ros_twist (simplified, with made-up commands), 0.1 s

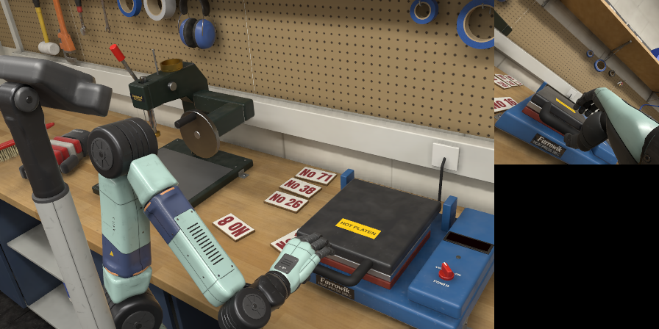R -4 -403 1054, 52 -53 -67, 47 -48 74, 50, tips 15 13 125, 21 78 125, 4 78 125, -12 79 122, -27 80 109. Camera -833 -266 1764, 88 -3 -48, -10 -99 -11

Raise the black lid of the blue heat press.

twist: {linear: {x: 0.059, y: -0.063, z: -0.089}, angular: {x: 0.00, y: 0.00, z: 0.00}}
gripper: {position: 0.042}
thumb: {thumb_x: 0.000, thumb_y: 0.013, thumb_z: 0.000}
index: {index_x: 0.000, index_y: -0.017, index_z: 0.000}
middle: {middle_x: 0.000, middle_y: -0.017, middle_z: 0.000}
ring: {ring_x: 0.000, ring_y: -0.017, ring_z: 0.000}
little: {little_x: 0.000, little_y: -0.022, little_z: 0.000}
